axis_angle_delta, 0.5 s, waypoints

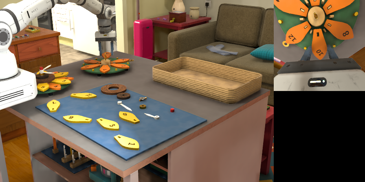R 770 159 64, 0 -1 -100, -70 71 -1, 52. Base. Camera -588 -1378 625, 67 65 -36, 69 -73 -2

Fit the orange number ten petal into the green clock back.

position: 0.0 0.0 -0.8; rotation: 0.08 -0.68 0.72 0.1; gripper: 4.2
base: 0.0 0.0 0.0
